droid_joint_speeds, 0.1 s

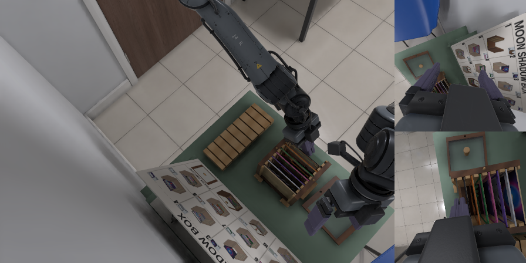R joints 57 -5 -111 78 -34 -21 69, 296 211 107, 0 48 -88, 100 0 0, 2. L joints 4 12 4 125 25 -104 32, 476 362 351, 44 12 -89, 78 -55 31, 94. Torso joints 658. Base. Camera 668 272 1039, -18 -33 -93, -73 68 -10

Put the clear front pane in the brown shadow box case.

[0.01, 0.00, 0.01, 0.01, -0.03, 0.00, 0.01, 0.83, 0.00, 0.00, 0.00, 0.00, 0.00, 0.00, 0.00, 0.00, 0.000, 0.000, 0.000, 0.00]
